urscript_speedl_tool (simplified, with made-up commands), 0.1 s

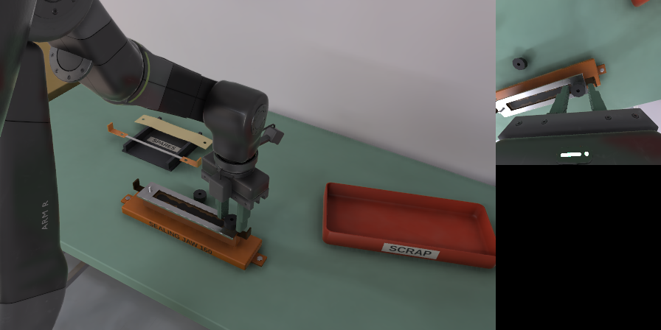R 8 584 551, 0 100 0, 75 0 -66, 35. Camera 666, 4 64 77, 100 -6 0

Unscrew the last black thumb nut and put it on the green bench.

speedl(in_tool([0.000, -0.001, 0.006, 0.00, 0.00, 0.96]), a=5)
rq_move(158)
